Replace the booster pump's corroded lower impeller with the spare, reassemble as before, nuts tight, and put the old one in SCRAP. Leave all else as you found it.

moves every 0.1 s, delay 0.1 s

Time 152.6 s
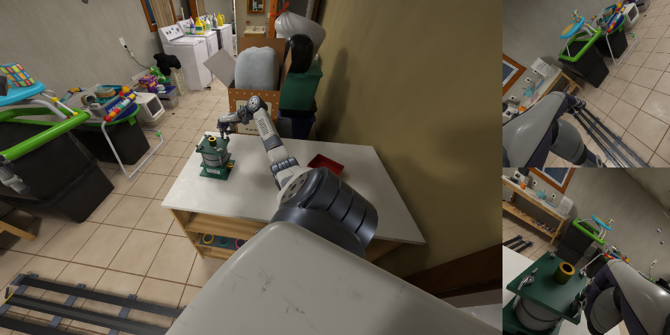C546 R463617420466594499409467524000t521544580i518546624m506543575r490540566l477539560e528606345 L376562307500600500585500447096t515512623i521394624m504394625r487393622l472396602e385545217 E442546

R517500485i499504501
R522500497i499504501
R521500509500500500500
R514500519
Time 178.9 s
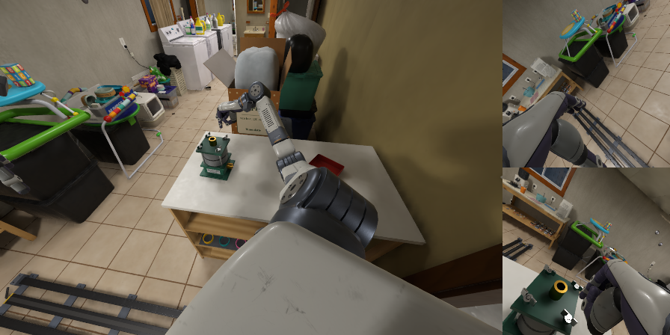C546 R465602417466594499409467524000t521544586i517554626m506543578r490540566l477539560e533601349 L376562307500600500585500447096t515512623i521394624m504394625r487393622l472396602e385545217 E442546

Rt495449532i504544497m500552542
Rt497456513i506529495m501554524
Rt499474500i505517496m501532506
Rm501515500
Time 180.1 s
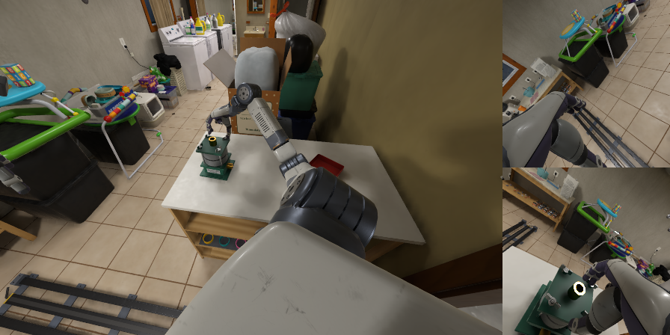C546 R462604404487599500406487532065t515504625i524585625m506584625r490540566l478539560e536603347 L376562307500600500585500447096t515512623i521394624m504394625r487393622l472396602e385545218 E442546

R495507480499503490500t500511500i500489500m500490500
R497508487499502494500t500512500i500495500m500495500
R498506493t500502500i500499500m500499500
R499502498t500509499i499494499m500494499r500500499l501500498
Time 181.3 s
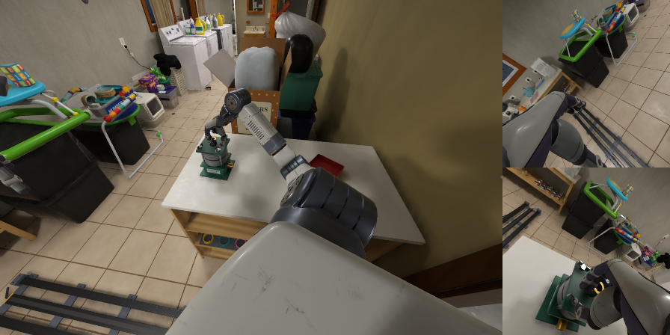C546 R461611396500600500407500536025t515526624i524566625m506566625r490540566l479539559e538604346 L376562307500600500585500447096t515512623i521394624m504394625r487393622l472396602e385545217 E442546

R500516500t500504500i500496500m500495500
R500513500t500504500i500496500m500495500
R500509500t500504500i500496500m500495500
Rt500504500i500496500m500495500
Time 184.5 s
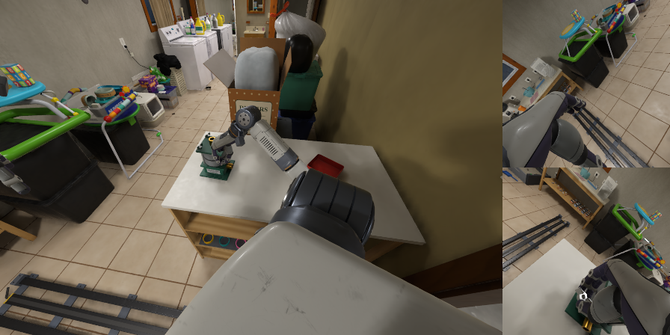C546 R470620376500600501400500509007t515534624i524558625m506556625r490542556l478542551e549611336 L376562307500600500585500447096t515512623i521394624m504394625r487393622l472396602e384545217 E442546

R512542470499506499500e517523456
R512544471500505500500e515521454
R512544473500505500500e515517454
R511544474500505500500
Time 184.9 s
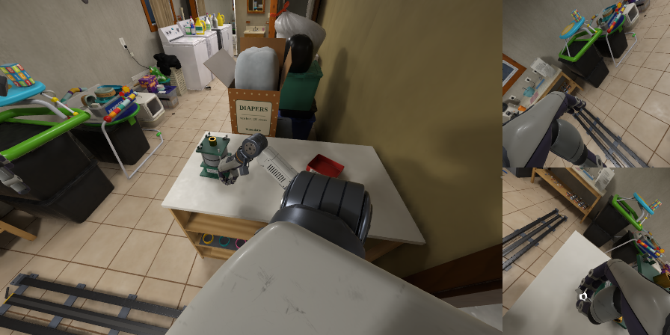C546 R475638363500600500402500518007t515534624i524558625m506556625r490542556l478542551e557621317 L376562307500600500585500447096t515512623i521394624m504394625r487393622l472396602e385545217 E442546

R509542478500504500500
R506536486
R502528495
R500520500
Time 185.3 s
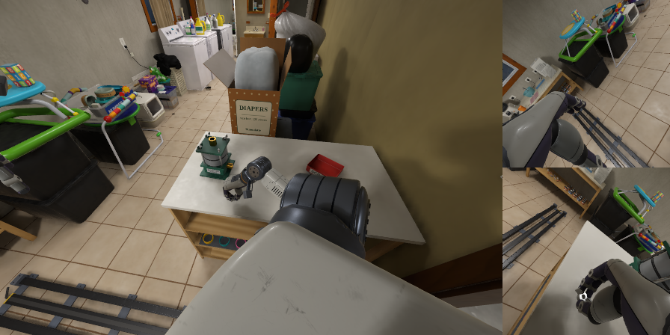C546 R479655355500600500403500523007t515534624i524558625m506556625r490542556l478542551e561625300 L376562307500600500585500447096t515512623i521394624m504394625r487393622l472396602e384545218 E442546

R500514500
R500507500
hold
R500500500
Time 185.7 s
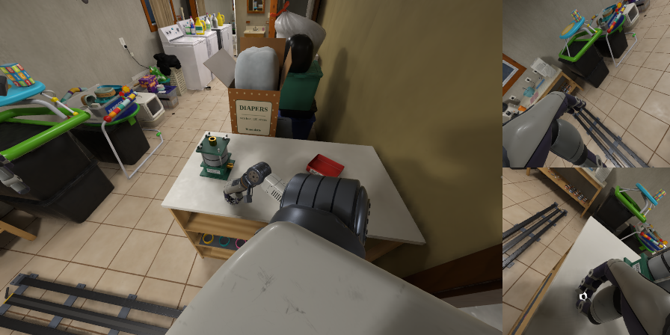C546 R479660355500600500403500523007t515534624i524558625m506556625r490542556l478542551e562625298 L376562307500600500585500447096t515512623i521394624m504394625r487393622l472396602e385545217 E442546

R500500500500501500500
hold
hold
R500501500t501512496i498494498m500494497r500501500
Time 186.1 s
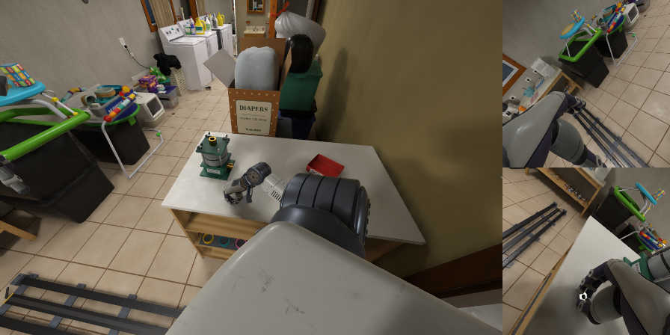C546 R479660355500600500403500523007t515534624i524558625m506556625r490542556l478542551e561625298 L376562307500600500585500447096t515512623i521394624m504394625r487393622l472396602e385545217 E442546

Rt500504499i499498499m500498499
Rt500499500i500501500m500501500r500499500
Rt500497500i501503500m500503500r500499500
Rt500495500i500505500m500505500
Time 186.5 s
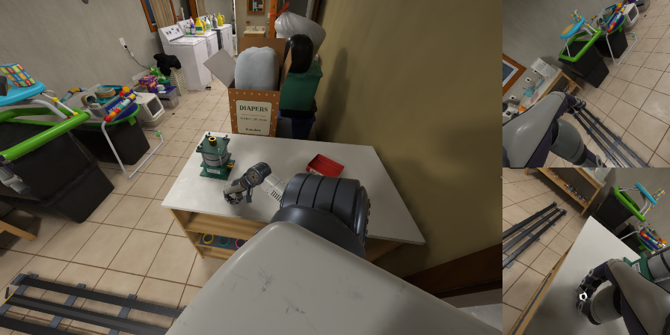C546 R478660355500600500403500523010t515533624i524560625m506557625r490542556l478542551e561625298 L376562307500600500585500447096t515512623i521394624m504394625r487393622l472396602e385545218 E442546

R500499500t500486500i501513500m500516500r500500503l501498502
R500490500t500484500i500512500m500518499r500499504l500499503
R500478501t500490500i499506500m500510500r500499507l500499504
R499466506t500499500m500501500e497497515
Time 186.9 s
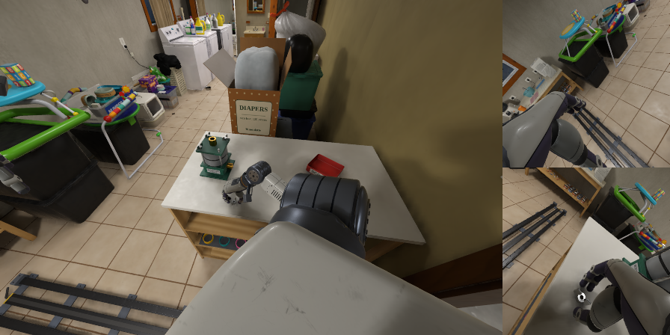C546 R478657355500600500403500523039t515519624i525572625m506574625r490541560l478541554e562625298 L376562307500600500585500447096t515512623i521394624m504394625r487393622l472396602e385545217 E442546

R497458512t500503500r500500504e493496524
R495455520500501500500m500498500r500500502l501498503
R495456526r500500502
R495457529500501500500l501499503
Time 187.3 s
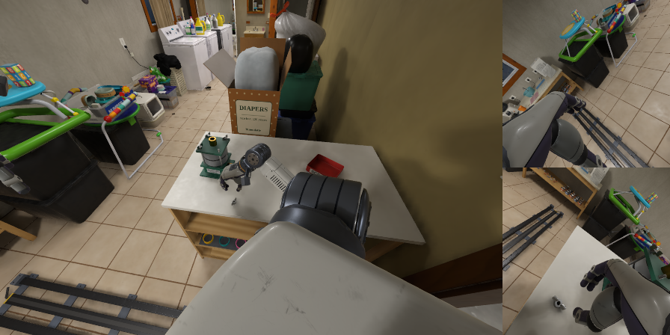C546 R477640361500600500403500524036t516521624i524572625m506572625r490540565l478539557e559623308 L376562307500600500585500447096t515512623i521394624m504394625r487393622l472396602e385545218 E442546

R494457530500502500500
R494459530
R493461532500501500500
R493465536500502500500
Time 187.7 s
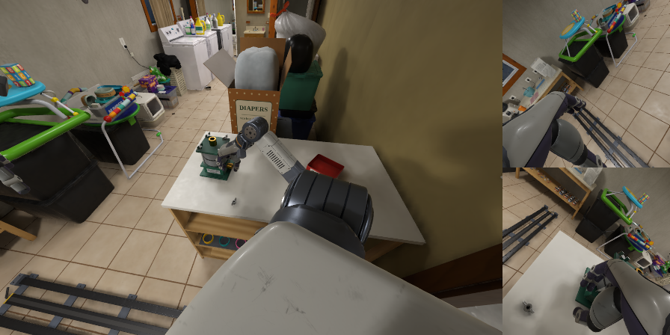C546 R475622374500600500403500526036t516521624i524572625m506572625r490541566l479539559e554617325 L376562307500600500585500447096t515512623i521394624m504394625r487393622l472396602e385545217 E442546

R493469539500502500500e482478534
R493476538500502500500e482480529
R492481539500502500500
R491485543500502500500
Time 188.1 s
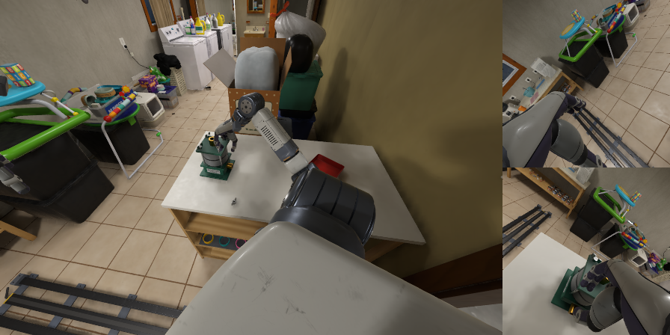C546 R472610390500600499404500529036t516521624i524572625m506572625r490541566l479539559e547607340 L376562307500600500585500447096t515512623i521394624m504394625r487393622l472396602e385545217 E442546

R491487547501503500500
R491492548501503500500
R491497545
R493503535501502501500
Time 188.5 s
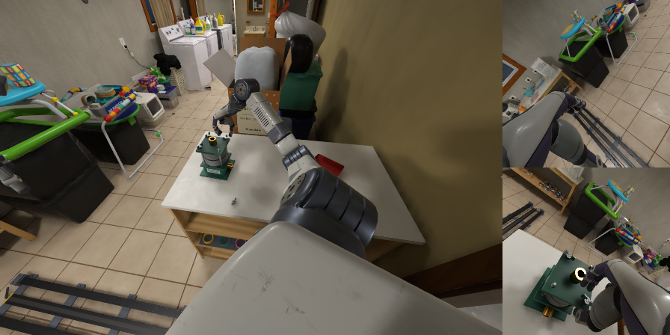C546 R468605410501600499405501532036t516521624i524572625m506572625r490541566l479539559e539597351 L376562307500600500585500447096t515512623i521394624m504394625r487393622l472396602e385545217 E442546

R495507522
R497506510
hold
hold
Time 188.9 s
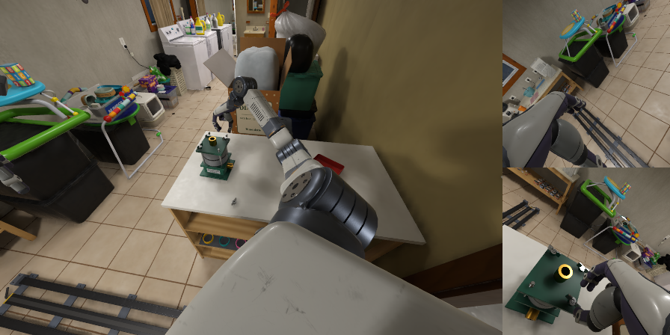C546 R466607418500600500406500533036t516521624i524572625m506572625r490541566l479539559e534593354 L376562307500600500585500447096t515512623i521394624m504394625r487393622l472396602e385545217 E442546

hold
R500504500500504500500t499504500i500496500m500495500
R500508500500508500500
R500510500500511500500t500504500i500496500m500496500
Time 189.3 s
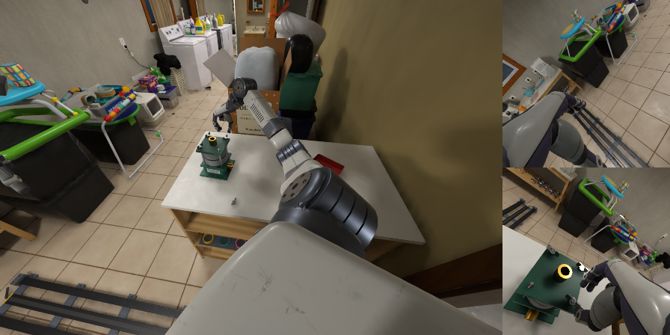C546 R466608418500600500407500537031t515523624i524569625m506569625r490541566l479539559e534593354 L376562307500600500585500447096t515512623i521394624m504394625r487393622l472396602e385545217 E442546

R500511500500511500500t500501500i500501500m500501500
R500515499500507500500t500504500i500499500m500498500
R500517499t500502500m500499500
R500517500t500505499i500497499m500497499r500500499
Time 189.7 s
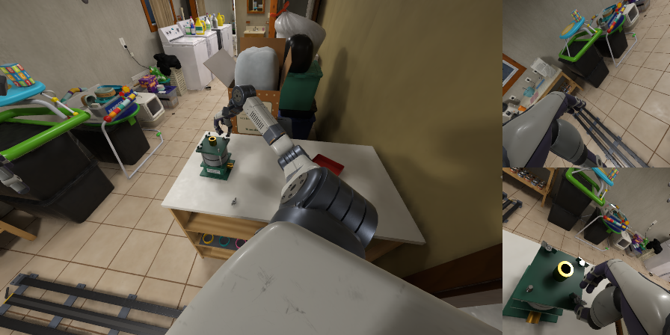C546 R466613418500600500412500548025t515527624i524568625m506567625r490541566l479539559e535597351 L376562307500600500585500447096t515512623i521394624m504394625r487393622l472396602e385545218 E442546

R500513501t500499500i500501500m500500501r500499500
R500508500t500505499i500499500m500498499r500500499
Rt501510498i499496500m500495499r500500497l500500498
Rt501512497i499494499m500494498l501500497
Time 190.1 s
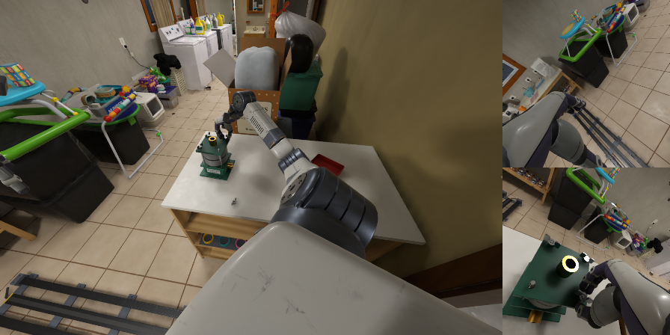C546 R466618418500600500412500548020t515531623i523566625m506565625r490540565l479539559e536599350 L376562307500600500585500447096t515512623i521394624m504394625r487393622l472396602e385545217 E442546

Rt500495501i500501500m500503501r500500501l500500501
Rt499492502l500500502
Rt499491502
Rt500503501i501497501m500496501r500500501
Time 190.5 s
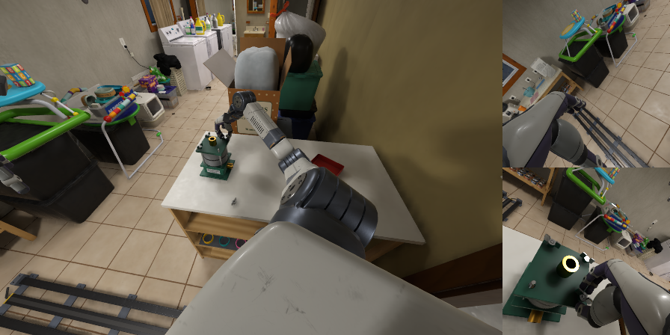C546 R466618418500600500412500548023t515528624i523566625m506566625r490540565l479539559e536599350 L376562307500600500585500447096t515512623i521394624m504394625r487393622l472396602e385545217 E442546

Rt500507500i500497501m500495500
Rt500507500i500496500m500494500
Rt500506500i500494500m500494500
Rt500501500i500494500m500495500
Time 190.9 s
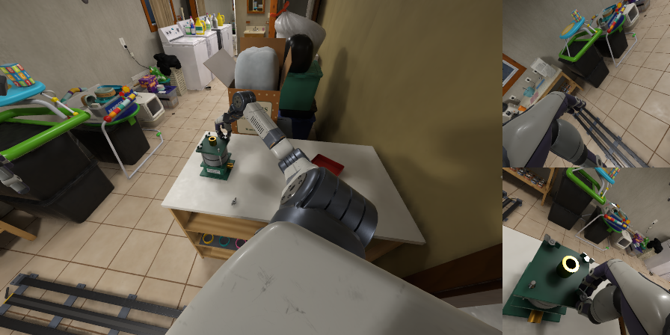C546 R466618418500600500412500548013t515533625i524562626m506560626r490540566l479539559e536599350 L376562307500600500585500447096t515512623i521394624m504394625r487393622l472396602e384545217 E442546

Ri500494500m500494500
Rt501507498i499498499m500498499
Rt501516495i499497498m500496497r500500498l500501498
Rt502522493i499494497m499494496r500500497l501500497
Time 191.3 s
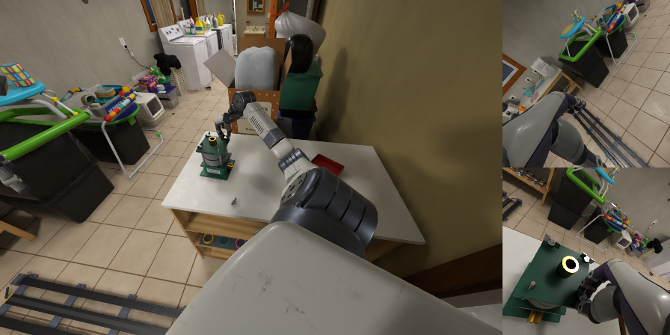C546 R466618418500600500412500548010t515533625i524559626m506557626r490540566l479539559e536599350 L376562307500600500585500447096t515512623i521394624m504394625r487393622l472396602e385545217 E442546

Ri499492497m499493496r500500497l501500497
Rt501518494r500500497l501501497
Ri498491497r500500497l501500498
Rr500500497l500500498
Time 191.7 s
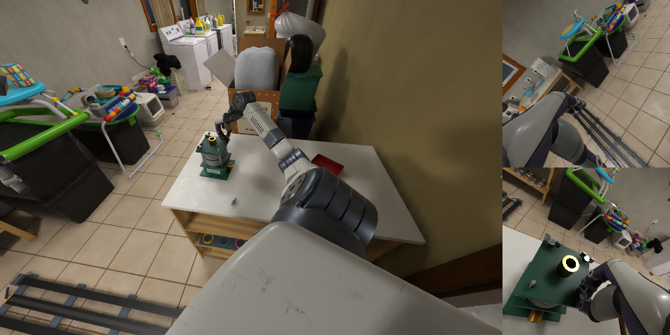C546 R466618418500600500412500548007t515535625i524559625m506557625r490540562l479540555e536599350 L376562307500600500585500447096t515512623i521394624m504394625r487393622l472396602e384545217 E442546

Rr500500497l500500498
hold
Rr500501498l500501498
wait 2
R499499501500496500500r500501498l500501499
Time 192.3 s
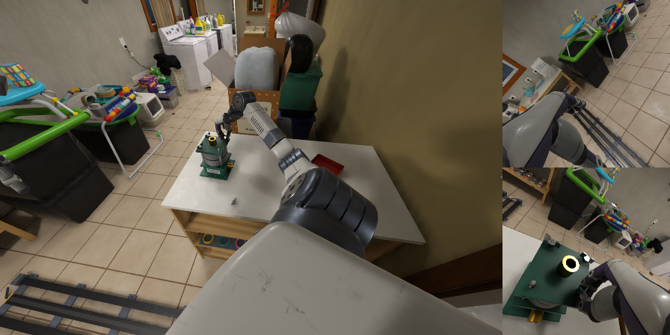C546 R466618418500600500412500548007t515535625i524559625m506557625r490541558l479540552e536599350 L376562307500600500585500447096t515512623i521394624m504394625r487393622l472396602e384545217 E442546

R499499501500491500500
R500498500500487500500
R500498500500484500500t501518493r499502499
R500497501500482500500
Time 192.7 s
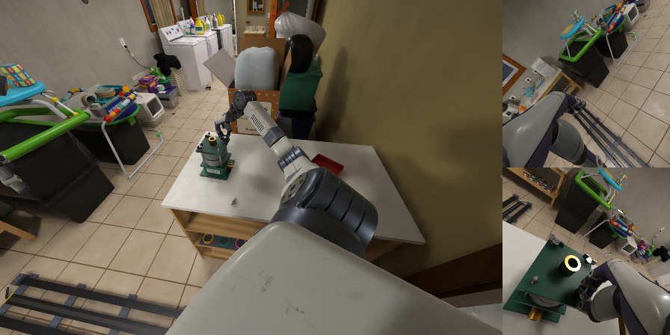C546 R466617418500600500407500538007t515535625i524559625m506557625r490542556l478541551e535598351 L376562307500600500585500447096t515512623i521394624m504394625r487393622l472396602e384545218 E442546

R500495501500483500500
R500490500500485500500
R500486499500488500500
R501484495
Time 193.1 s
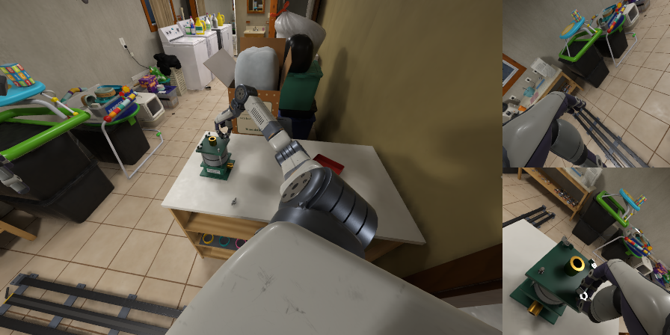C546 R466615418500600500401500514007t515536624i524559626m506557625r490543556l478541551e532593354 L376562307500600500585500447096t515512623i521394624m504394625r487393622l472396602e384545217 E442546

R504485487
R509490473500503499500
R513496460500505500500e528521482
R515504452500506500500
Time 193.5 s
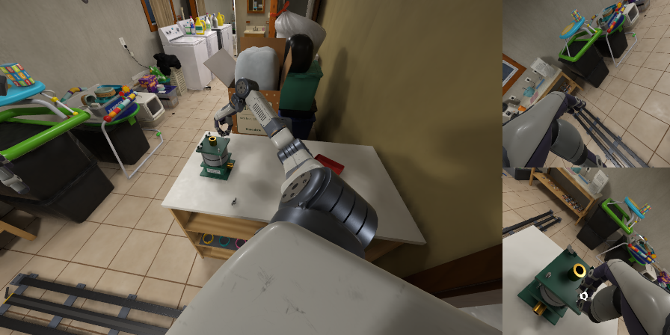C546 R468609412500600500401500511007t515536624i524559626m506557625r490543556l478541551e537593353 L376562307500600500585500447096t515512623i521394624m504394625r487393622l472396602e385545217 E442546

R516509449499506500500
R516515448499507500500
R515519452499507500500
R512520460499505500500
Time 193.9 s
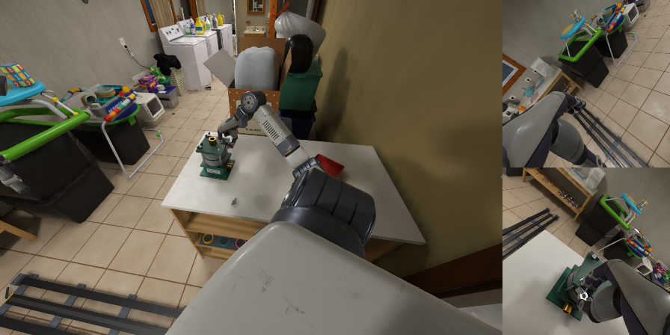C546 R475612391500600501402500520007t515536624i524559626m506557625r490543556l478541551e549605341 L376562307500600500585500447096t515512623i521394624m504394625r487393622l472396602e385545217 E442546

R509520469499503500500
R507527478499502500500
R505537483500502500500
R504547485e506519465
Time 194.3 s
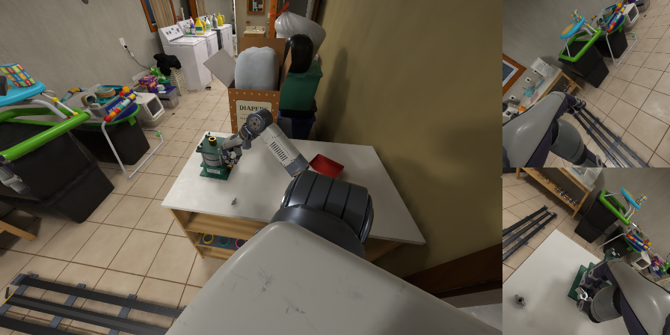C546 R479622377500600500403500525007t515536624i524559626m506557625r490543556l478541551e556614328 L376562307500600500585500447096t515512623i521394624m504394625r487393622l472396602e385545218 E442546

R504553487500501499500e504518464
R504555488
R503552490500502500500
R502543493t501517494i498490496m500493497
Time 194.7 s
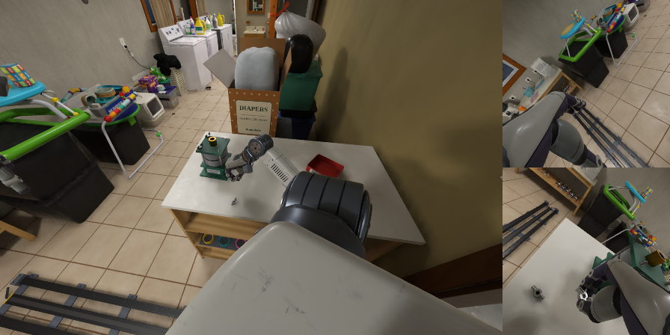C546 R481643372500600500404500527007t515536624i524559626m506557625r490543556l478541551e558622313 L376562307500600500585500447096t515512623i521394624m504394625r487393622l472396602e385545217 E442546

R501532497
R500523499
R500515500
R500508500
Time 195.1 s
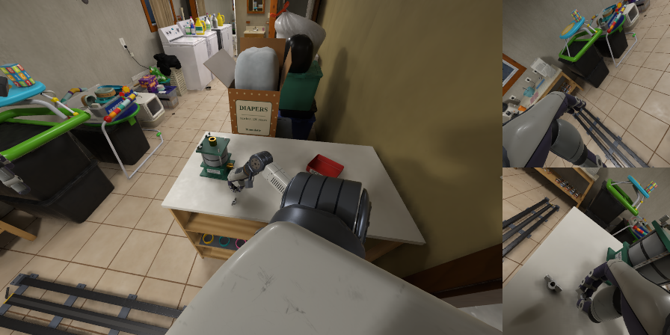C546 R481658370500600500404500528007t514536624i524559625m506557625r490543556l478541551e558624306 L376562307500600500585500447096t515512623i521394624m504394625r487393622l472396602e384545217 E442546

R500502500
hold
hold
R500501501t501513496i498493498m500494498
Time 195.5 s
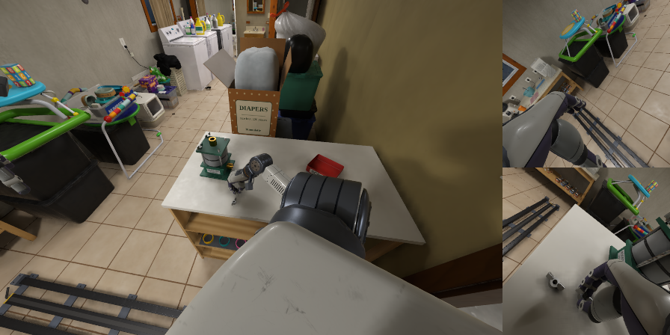C546 R481660370500600500404500528007t514536624i524559625m506558625r490543556l478541551e558625306 L376562307500600500585500447096t515512623i521394624m504394625r487393622l472396602e384545217 E442546

Rt500504499i499498499m500498499
Rt500499500i500501500m500501500
R500502500t500497500i500503500m500503500
Rt500495500i500504500m500505500
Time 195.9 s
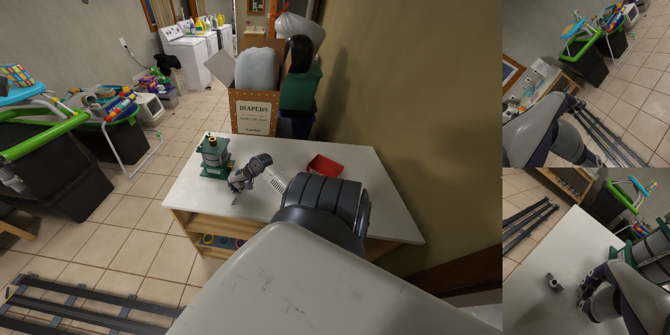C546 R481660370500600500404500528010t515535624i524561626m506559626r490543556l478541551e558625306 L376562307500600500585500447096t515512623i521394624m504394625r487393622l472396602e385545218 E442546

R501500500t500485500i500513500m500514500r500498504l500500503
R501490500t500483500i500515499m500515499l500499503
R500477500t500486499m500509499r500498506l501498506
R497462502t500498500i500501500m500501500r500500504l500499503e499496514
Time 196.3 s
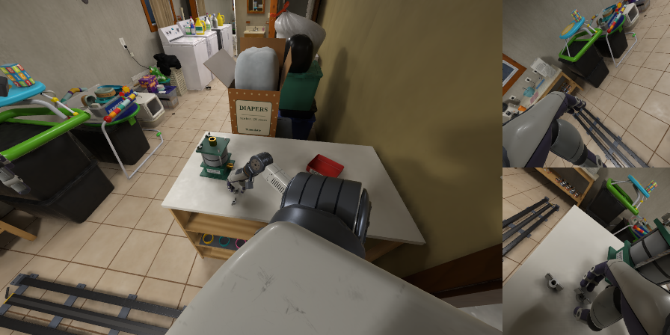C546 R481657370500600500404500528039t515520624i524574625m506573625r490541559l478541554e559624306 L376562307500600500585500447096t515512623i521394624m504394625r487393622l472396602e385545217 E442546

R495452504t500503501i500497501r500500504l500500503e495494522
R492448505500499500500t500504501l500500502
R490447507i500498500m500499500r500500502
R488449509r500500502l501500501
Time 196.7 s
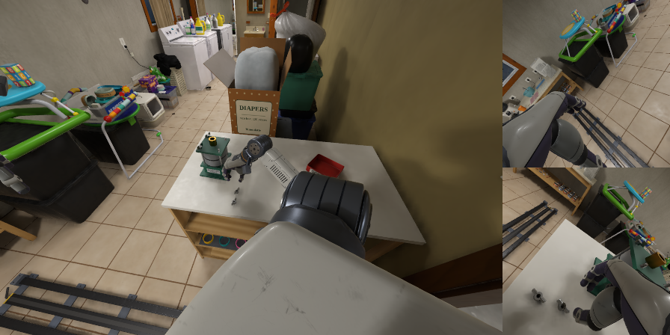C546 R479637372500600501404500528037t515521625i524573626m506573625r490541564l478540558e557621315 L376562307500600500585500447096t515512623i521394624m504394625r487393622l472396602e385545218 E442546

R487453511499499500500l501500501
R485464512r500499501
R482475514500499500500l500499501
R474480519500499500500e475486528
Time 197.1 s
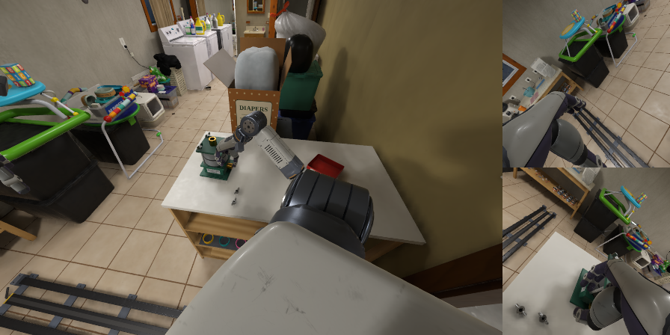C546 R473619376500600500404500527036t515522625i524572625m506572625r490540566l479540559e552615329 L376562307500600500585500447096t515512623i521394624m504394625r487393622l472396602e385545217 E442546

R467480524500498500500e468483531
R462480528500498500500e464480532
R460482530500498500500e462479529
R459486531500498501500e459480524
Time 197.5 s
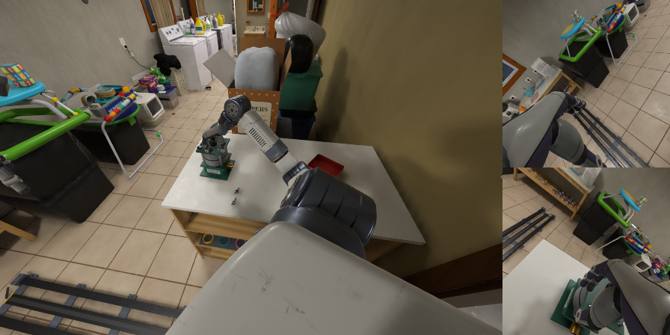C546 R459611387501600500403501524036t515522625i524572625m506572625r490540566l478539560e540607342 L376562307500600500585500447096t515512623i521394624m504394625r487393622l472396602e385545217 E442546

R459490531501498501500e457481519
R462494528501498501500
R469498523501498500500
R482500513
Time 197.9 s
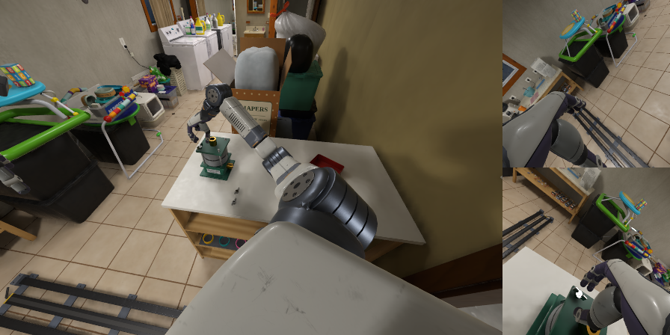C546 R442607399501600500402501521036t515522625i524572625m506572625r490540566l478539560e522599351 L376562307500600500585500447096t515512623i521394624m504394625r487393622l472396602e385545217 E442546

R493501504
hold
R501500500500500501500
R500500500
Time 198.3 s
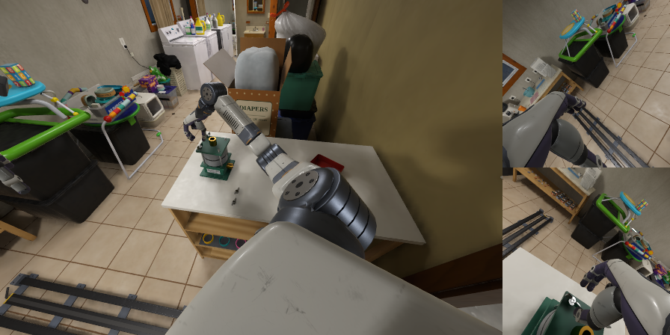C546 R439607402501600500402501520036t515522625i524572625m506572625r490540566l478539560e517597353 L376562307500600500585500447096t515512623i521394624m504394625r487393622l472396602e384545217 E442546

R500502500t500506499i500495500m500495500
R499510500
R500518500t500506500i500495500m500495500
R500521499500501500500i500495500m500495500
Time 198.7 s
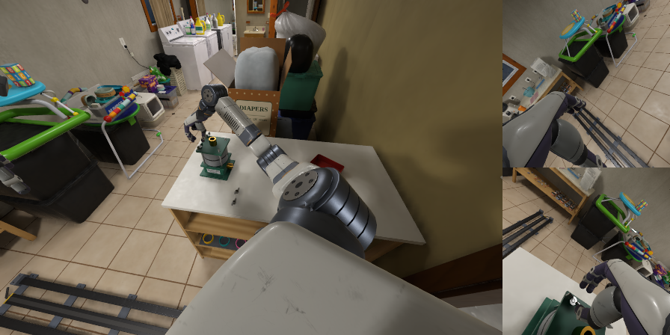C546 R439610402500600500402500520026t515527624i524567625m506568625r490540566l478539560e518597352 L376562307500600500585500447096t515512623i521394624m504394625r487393622l472396602e385545217 E442546

R500518500t500503500i500495500m500495500
R500515500t500504500i500495500m500495500
R500511500t500504500i500495500m500495500
R500507500t500504500i500495500m500495500
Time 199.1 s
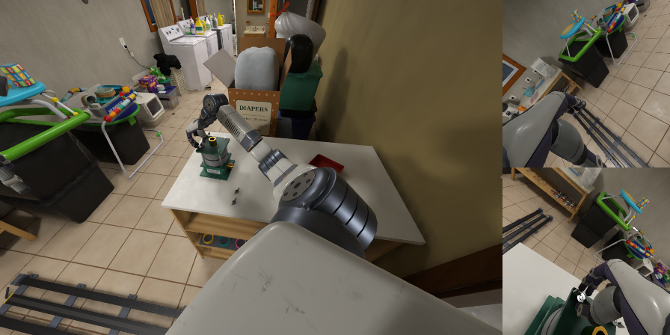C546 R439617402500600500402500521016t515531624i524561625m506562625r490540566l478539560e519600350 L376562307500600500585500447096t515512623i521394624m504394625r487393622l472396602e385545217 E442546

R500502500t500505500i500495500m500495500
Rt500500499i500499500m500495500
Rm500495500
Rt501508498i499496498m500498498l501500499
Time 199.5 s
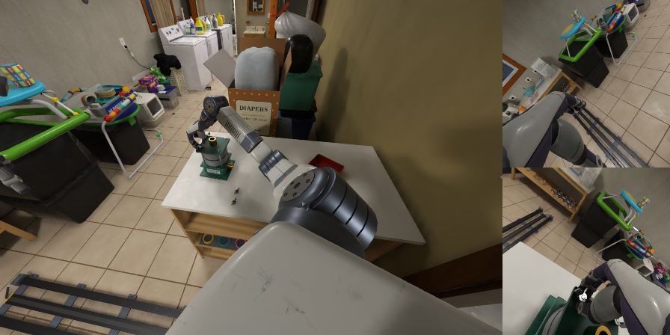C546 R439618402500600500402500521011t515532624i524559626m506556626r490540566l478539560e519601350 L376562307500600500585500447096t515512623i521394624m504394625r487393622l472396602e384545217 E442546

Rt501515496i499493497m500497497r500500497l501500497
Rt501515496i499493498
Rm500496498r500500497l501500497
Rt501512497i498493498m500495498r500500497l501501497
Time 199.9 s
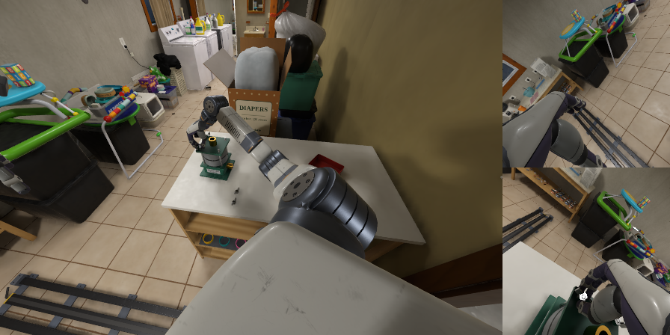C546 R439618402500600500402500521008t515534624i525558625m506557625r490540563l479539557e519601350 L376562307500600500585500447096t515512623i521394624m504394625r487393622l472396602e384545217 E442546

hold
Rr500500497l500500498
R500500500500496500500t502512496r500501497l500500498
R500499500500492500500
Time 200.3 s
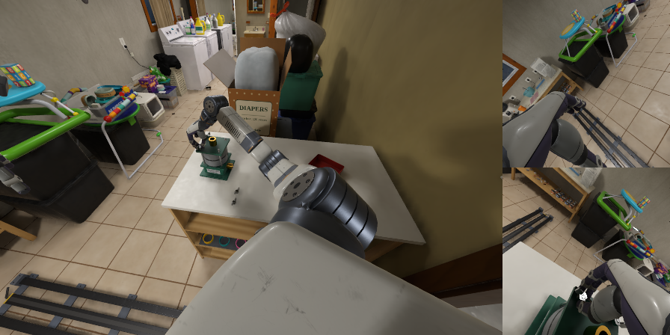C546 R439618401500600500402500520008t515534624i524558626m506556625r490540560l479539554e519601350 L376562307500600500585500447096t515512623i521394624m504394625r487393622l472396602e385545217 E442546

R500499500500488500500
R500499500500485500500r500501498l500501499
R500497500500483500500
R500496500500483500500
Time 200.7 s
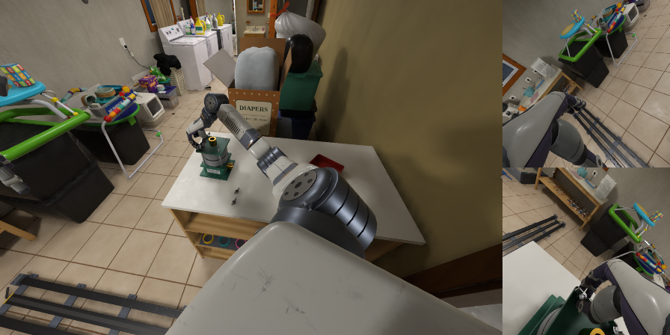C546 R439617401500600500400500502008t515534624i524558626m506556625r490541558l479540552e518599351 L376562307500600500585500447096t515512623i521394624m504394625r487393622l472396602e385545217 E442546

R500493500500484500500r500501499l500501499
R500490500500487500500
R501485498500492500500
R504482494500499500500r499501499
